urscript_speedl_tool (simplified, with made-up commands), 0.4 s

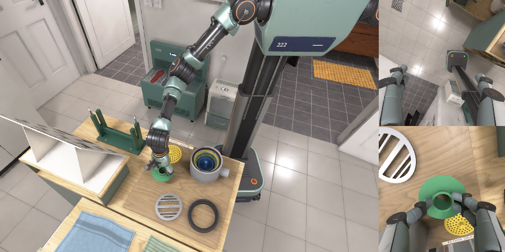R -102 834 452, 0 100 0, -78 -1 62, 35, tips 0 -26 145, 12 26 146, -12 26 146. L 760 379 547, 0 100 0, -100 0 -2, 126, tips 0 75 145, 12 -74 147, -12 -74 147. Camera 915, 2 76 65, 100 -2 0

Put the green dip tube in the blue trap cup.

right: speedl(in_tool([-0.070, -0.057, -0.163, 0.01, 0.01, -0.12]), a=5)
right: rq_move(214)
right: set_thumb([0.000, 0.000, 0.000])
right: set_index([0.000, 0.000, 0.000])
right: set_middle([0.000, 0.000, 0.000])
left: speedl(in_tool([-0.001, 0.001, 0.000, 0.00, 0.00, 0.00]), a=5)
left: rq_move(0)
left: set_thumb([0.000, 0.000, 0.000])
left: set_index([0.000, 0.000, 0.000])
left: set_middle([0.000, 0.000, 0.000])
